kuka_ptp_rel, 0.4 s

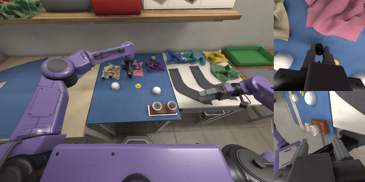R joints 65 102 102 106 2 -96 19, 369 -364 116, 0 87 -50, 0 -50 -87, 60. L joints 100 12 69 63 -45 -93 76, 598 52 47, 0 0 -100, 0 -100 0, 22. Torso joints 624. Base. Head 0 57. Camera 120 0 566, 54 0 -84, 0 -100 0

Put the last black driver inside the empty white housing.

R: PTP_REL {A1 0.01, A2 -0.05, A3 0.05, A4 -0.07, A5 0.04, A6 -0.08, A7 0.09}
L: PTP_REL {A1 5.62, A2 1.18, A3 0.05, A4 12.88, A5 1.66, A6 0.58, A7 10.23}
L: GRIP(19.4)
